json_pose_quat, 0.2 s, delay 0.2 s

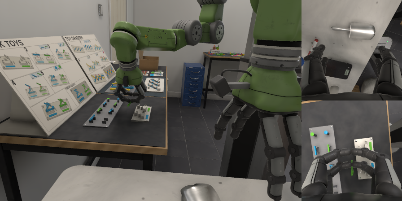R 440 -36 852, -13 -37 -92, -94 35 -1, 0, tips 18 -8 130, 18 6 130, -18 7 131, -18 -8 131. L 290 443 917, 0 0 -100, 0 -100 0, 126, tips 18 74 147, 18 -74 147, -18 -74 147, -18 74 147. Base. Camera 514 687 1108, -19 -92 -34, -98 19 4
{"right": {"position": [0.440, -0.036, 0.852], "rotation": [0.161, 0.556, -0.806, 0.120], "gripper": 0.000, "thumb": [0.018, -0.008, 0.130], "index": [0.018, 0.006, 0.130], "middle": [-0.018, 0.007, 0.131], "ring": [-0.018, -0.008, 0.131]}, "left": {"position": [0.290, 0.443, 0.917], "rotation": [0.002, 1.000, 0.000, -0.001], "gripper": 0.126, "thumb": [0.018, 0.074, 0.147], "index": [0.018, -0.074, 0.147], "middle": [-0.018, -0.074, 0.147], "ring": [-0.018, 0.074, 0.147]}, "base": [0.000, 0.000, 0.000]}

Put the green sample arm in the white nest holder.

{"right": {"position": [0.380, -0.067, 0.846], "rotation": [0.182, 0.590, -0.774, 0.144], "thumb": [0.018, -0.007, 0.130], "index": [0.018, 0.005, 0.129], "middle": [-0.018, 0.004, 0.129], "ring": [-0.018, -0.004, 0.129]}, "left": {"rotation": [0.000, 1.000, 0.000, 0.000]}}
